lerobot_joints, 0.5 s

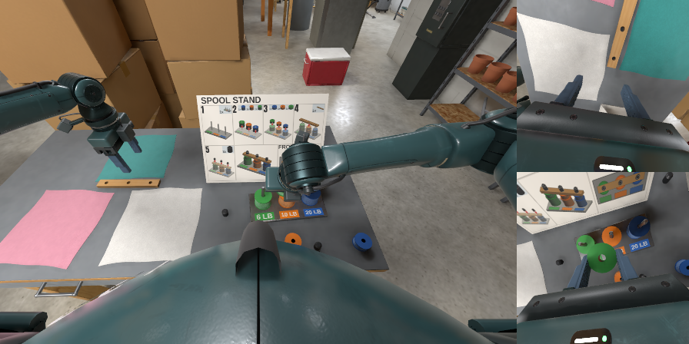R joints 81 31 -99 125 -130 86 98, 403 -71 966, 43 1 -90, 0 -100 -1, 44. L joints 86 58 -95 83 89 -81 -64, 505 372 969, -1 -1 -100, 100 1 -1, 70. Torso joints 466. Base. Head 0 50. Camera 106 0 1389, 64 0 -77, 0 -100 0
{"right_j1.pos": 81.0, "right_j2.pos": 30.5, "right_j3.pos": -99.3, "right_j4.pos": 124.6, "right_j5.pos": -130.0, "right_j6.pos": 85.9, "right_j7.pos": 98.2, "right_grip.pos": 40, "left_j1.pos": 85.8, "left_j2.pos": 58.1, "left_j3.pos": -95.5, "left_j4.pos": 83.1, "left_j5.pos": 89.4, "left_j6.pos": -81.1, "left_j7.pos": -64.4, "left_grip.pos": 64, "t1.pos": 465.8, "forward.pos": 0.0, "left.pos": 0.0, "turn_left.pos": 0.0, "pan.pos": 0.0, "tilt.pos": 50.4}

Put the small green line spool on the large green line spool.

{"right_j1.pos": 78.8, "right_j2.pos": 23.3, "right_j3.pos": -99.3, "right_j4.pos": 119.5, "right_j5.pos": -131.2, "right_j6.pos": 87.0, "right_j7.pos": 100.2, "right_grip.pos": 36, "left_j1.pos": 84.2, "left_j2.pos": 57.4, "left_j3.pos": -95.0, "left_j4.pos": 72.0, "left_j5.pos": 90.6, "left_j6.pos": -80.0, "left_j7.pos": -74.7, "left_grip.pos": 61, "t1.pos": 465.4, "forward.pos": 0.0, "left.pos": 0.0, "turn_left.pos": 0.0, "pan.pos": 0.0, "tilt.pos": 50.2}
